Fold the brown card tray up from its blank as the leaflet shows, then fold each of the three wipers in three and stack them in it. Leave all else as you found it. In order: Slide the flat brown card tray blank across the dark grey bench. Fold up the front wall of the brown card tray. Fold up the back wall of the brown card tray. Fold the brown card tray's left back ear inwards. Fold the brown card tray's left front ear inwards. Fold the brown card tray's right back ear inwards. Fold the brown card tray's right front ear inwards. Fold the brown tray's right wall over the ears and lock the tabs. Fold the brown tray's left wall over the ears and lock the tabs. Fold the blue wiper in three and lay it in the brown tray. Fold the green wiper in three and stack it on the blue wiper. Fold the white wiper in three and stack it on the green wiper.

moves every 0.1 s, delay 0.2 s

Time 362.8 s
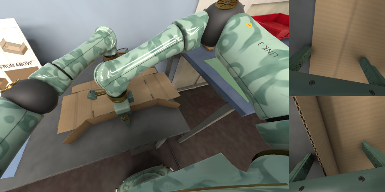C554 R480600300500600502467498594108e545523320 L464599347501600496534496406110e432550284 E483554

L503495496
L503495496
L503494496
L503493496
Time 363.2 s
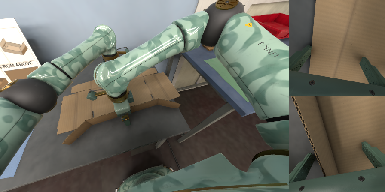C554 R480600300499600502467498594108e545523320 L464597347501600496534496406110e432549284 E483554

L503492495
R501509500 L504492495
L504493494
L504493494
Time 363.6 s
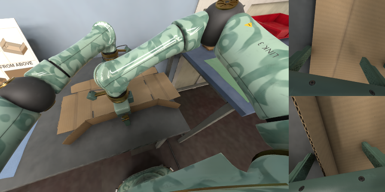C554 R480600300499600502467498594108e545523320 L464594346501600495534495406110e431547284 E483554

L504493493
L504492492
L505493492
L505494492
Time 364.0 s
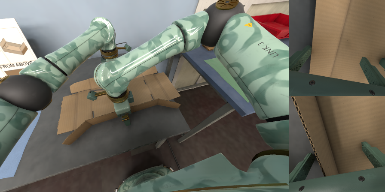C554 R480600300499600502467498594108e545523320 L465591345501600496534496406110e429546284 E483554

L504497493
hold
hold
hold
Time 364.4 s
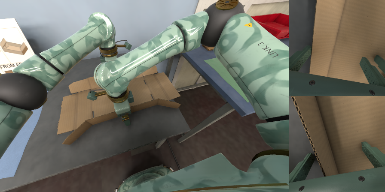C554 R480600300499600502467498594108e545523320 L465588343501600496534496406110e428545284 E483554

L504499493
L506496488
L506496487
L506498487
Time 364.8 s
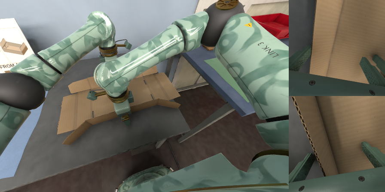C554 R480600300499600502467498594108e545523320 L466587341501600496534496406110e426544284 E483554

L506499488
L505501488496501498487
L504502491
L503503494497501498478
